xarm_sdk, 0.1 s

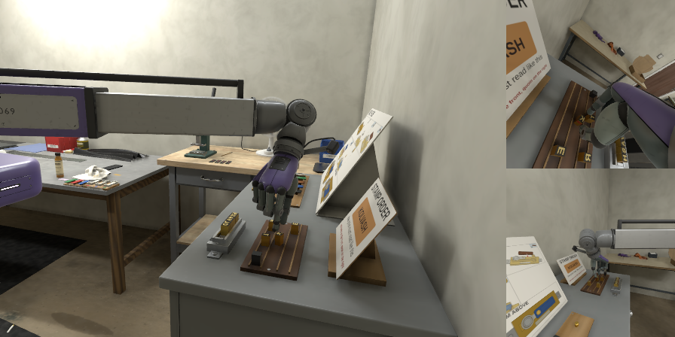R 744 231 1004, 0 0 -100, -15 -99 0, 9, tips 15 28 122, 15 67 123, 6 36 87, -9 31 78, -18 32 70. Base. Camera 870 -349 1260, -30 92 -24, 95 32 4
arm.set_servo_cartesian([743.9, 231.1, 1004.1, 179.8, -0.2, -8.8])
arm.set_gripper_position(79)
arm.move_thumb(15.0, 28.0, 122.1)
arm.move_index(15.3, 67.0, 122.7)
arm.move_middle(6.3, 36.2, 87.1)
arm.move_ring(-8.6, 31.2, 78.2)
arm.move_little(-18.4, 31.7, 70.5)
base.move(0.0, 0.0, 0.0)

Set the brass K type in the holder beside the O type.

arm.set_servo_cartesian([744.2, 231.2, 1001.0, 180.2, 0.1, -9.2])
arm.move_thumb(15.0, 28.0, 121.6)
arm.move_index(15.2, 67.2, 122.7)
arm.move_middle(6.3, 36.2, 87.2)
arm.move_ring(-8.7, 31.4, 77.4)
arm.move_little(-18.1, 32.0, 71.1)
base.move(0.1, 0.0, 0.0)
